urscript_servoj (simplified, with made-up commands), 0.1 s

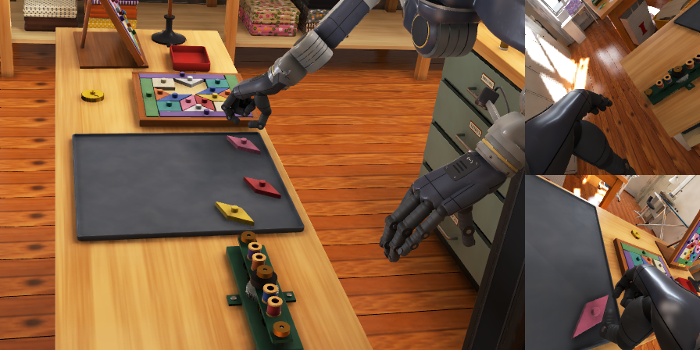R joints 84 98 -120 119 33 -54 96, 411 -400 50, 5 -4 -100, 83 -55 6, 10, tips 18 29 106, 18 65 108, 6 43 74, -10 40 66, -22 39 60. L joints -95 -67 143 126 79 -112 21, 335 348 251, 0 0 -100, -100 0 0, 96, tips 15 12 123, 21 -106 124, 4 -106 125, -13 -107 122, -28 -104 102. Torso joints 548. Base. Camera 812 1149 827, -25 -84 -49, -97 23 10
right: servoj([1.4662, 1.7054, -2.1015, 2.0687, 0.5804, -0.9412, 1.6771])
right: rq_move(229)
right: set_thumb([0.018, 0.029, 0.106])
right: set_index([0.018, 0.065, 0.108])
right: set_middle([0.006, 0.043, 0.074])
right: set_ring([-0.010, 0.040, 0.066])
right: set_little([-0.022, 0.039, 0.060])
left: servoj([-1.6524, -1.1625, 2.4875, 2.2052, 1.3852, -1.9581, 0.3654])
left: rq_move(0)
left: set_thumb([0.015, 0.012, 0.123])
left: set_index([0.021, -0.106, 0.124])
left: set_middle([0.004, -0.106, 0.125])
left: set_ring([-0.013, -0.107, 0.122])
left: set_little([-0.028, -0.104, 0.102])
set_torso([0.548])
set_base([0.000, 0.000, 0.0000])

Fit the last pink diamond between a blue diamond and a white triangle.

right: servoj([1.4713, 1.6526, -2.1370, 2.0612, 0.5050, -0.9143, 1.6695])
right: rq_move(228)
right: set_index([0.018, 0.064, 0.108])
right: set_middle([0.006, 0.044, 0.074])
left: servoj([-1.6516, -1.1617, 2.4880, 2.2059, 1.3857, -1.9582, 0.3650])
set_base([0.000, 0.000, -0.0001])
